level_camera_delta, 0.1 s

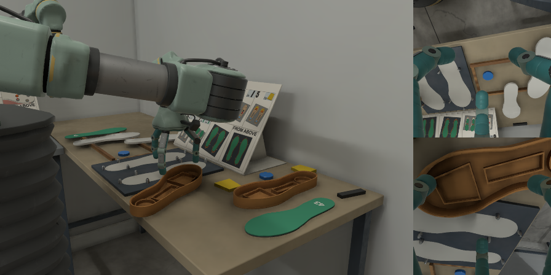R -95 289 859, -2 100 5, -96 -1 -28, 113, tips 0 -65 147, 55 32 147, -56 32 147. L -468 129 1074, 1 100 0, -82 0 57, 70, tips 0 43 146, 37 -21 147, -37 -21 147. Base. Camera 1176, 0 26 97, 100 1 0

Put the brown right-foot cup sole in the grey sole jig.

R511508452502484501501t500500500i500500500m500500500 L500500500500500500501t500500500i500500500m500500500
